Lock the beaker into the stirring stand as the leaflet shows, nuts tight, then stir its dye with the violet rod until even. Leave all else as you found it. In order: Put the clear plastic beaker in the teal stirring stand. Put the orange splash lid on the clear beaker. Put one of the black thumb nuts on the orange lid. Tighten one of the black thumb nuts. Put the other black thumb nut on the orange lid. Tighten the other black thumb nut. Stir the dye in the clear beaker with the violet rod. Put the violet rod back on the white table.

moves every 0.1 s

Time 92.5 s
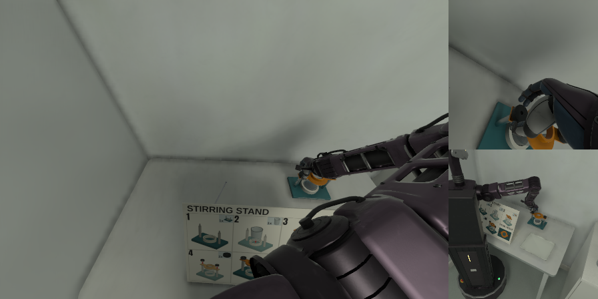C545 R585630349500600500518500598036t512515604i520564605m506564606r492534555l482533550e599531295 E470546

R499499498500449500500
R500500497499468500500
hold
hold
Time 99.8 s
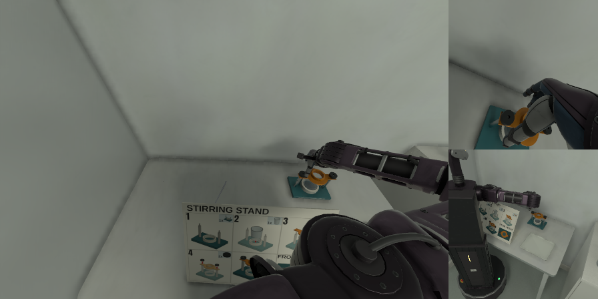C545 R585618349500600500540500592056t512493604i515586605m505537570r492534556l482533549e609546275 E470546

hold
Ri499502499m500500496
hold
hold
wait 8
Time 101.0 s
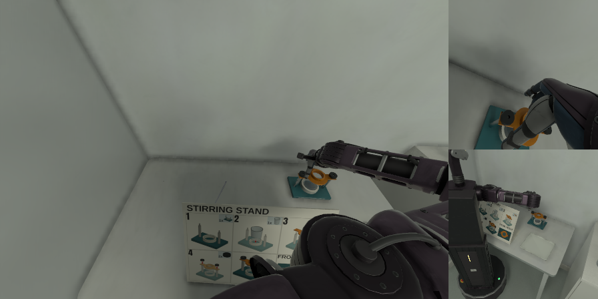C545 R585618349500600500540500592060t512490603i513587605m505537563r492534556l482533549e609546275 E470546

R483500498500493500500t500507500i499494499l501499501
R466500497500484500500t500513497i499488492
R451502497500476500500t500515490i500487490
R444505497500472500500t500513487i500489487
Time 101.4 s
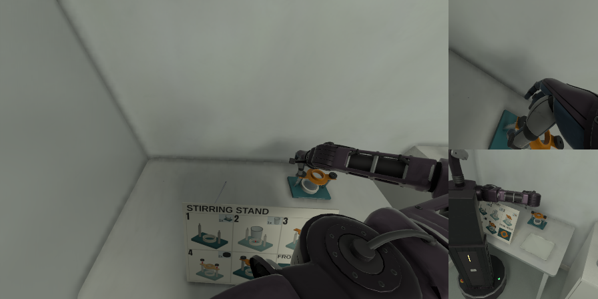C545 R571619348500600500516500599038t513505598i513573597m505537563r492534556l482532550e608546278 E470546

R441510498500470500500t501511490i501490493
R442513500500471500500t501511495i501489497
R442516502500471500500t501510498i501489499
R442518503500470501500t501509500i501496500
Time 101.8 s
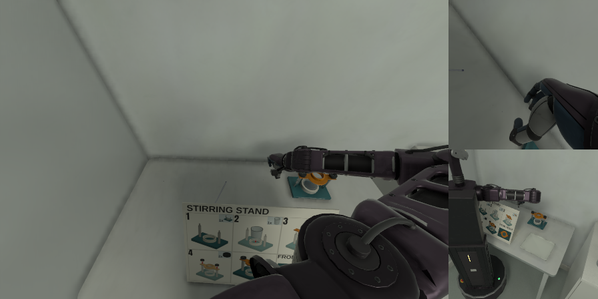C545 R547624348500600500474500597018t514517591i514560592m505537563r492534556l483532550e604548290 E470546

R443519503500470501500t500505499i501496498m500500498r500500499l500501499
R444520503500470500500t500499500i501495500m500500499r499500500l500501500
R445522504500470500500t500503500i500498500r499500500e472514540
R445524506500470500500t500504498i501492497m500499499r500500499l500500499e467513541
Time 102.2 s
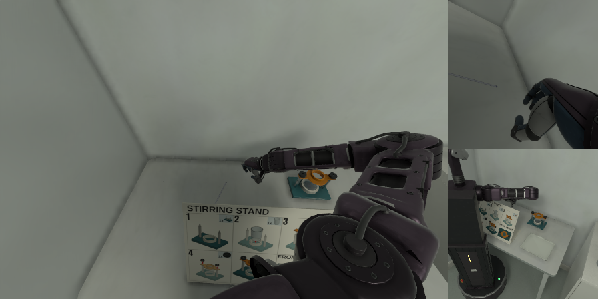C545 R525634349500600500436500577013t514521591i515556591m505537562r491534555l482533550e594555307 E470546

R447526507500471501500t500502500i500498500m500500501r501500500l500499500e462512540
R449527508500472501500t500501500i500500501m500500501
R454526508500474500500t501507498i501495499m500500499r500500499l500500499
R462523507501478500500t501502501i500501501m500500501r499500500l500500501
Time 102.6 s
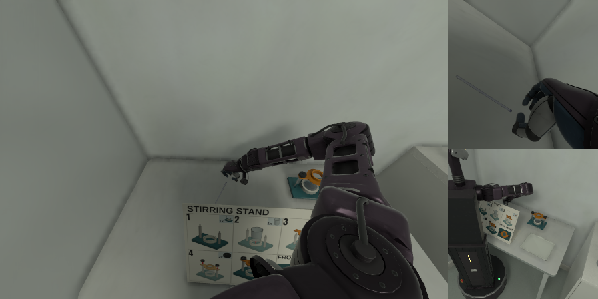C545 R505645352500600499412501547005t514526589i515551590m505537561r492534555l482533549e577559322 E470546

R477514505501487500500t501504499i501495499m500500499r500500499l500500499
Rt500497501i499503501m500500501r500500501l500500501
hold
hold
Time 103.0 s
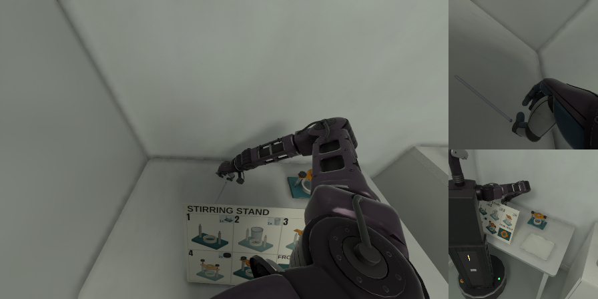C545 R501648353500600500408500540007t515525590i515553591m505536562r492534555l482533550e569559327 E470546

R500500498500500500500
R500508499
R501522499
R501530500
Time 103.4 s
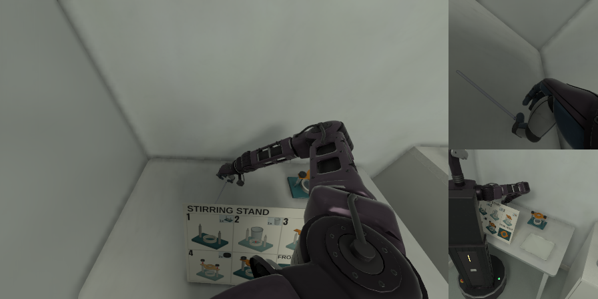C545 R502653353500600500408500540008t515524590i515554591m505536562r492534556l482533550e568562327 E470546

R500527499
R500519500
R500514499
R500509499
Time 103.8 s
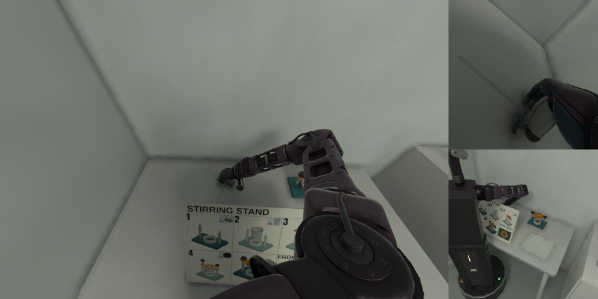C545 R502661353500600500408500540008t515524590i515554591m505536562r492534556l482533550e565569327 E470546

hold
hold
Ri500501501
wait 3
Rt500505501i500496501
hold
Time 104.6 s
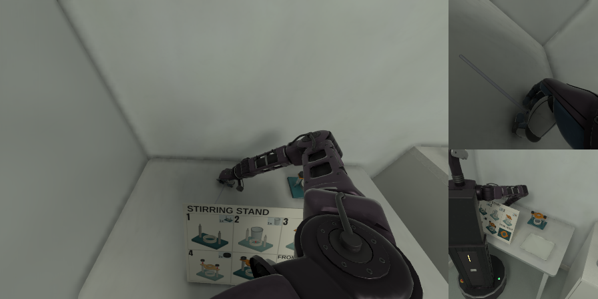C545 R502662353500600500408500540007t515525590i515553591m505536562r492534556l482533550e565570327 E470546

Rt500504500i500496500
R500501499i501495500
Ri501495500
Rt500502500
